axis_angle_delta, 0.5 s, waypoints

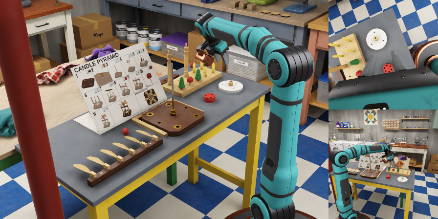R 557 -324 188, -8 -46 -88, -99 16 1, 43. Base. Camera -463 1129 904, 61 -63 -48, -73 -68 -3

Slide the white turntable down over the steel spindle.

position: -0.1 -7.5 -5.0; rotation: -0.33 -0.03 0.94 23.8; gripper: 4.6
base: 0.0 0.0 0.0
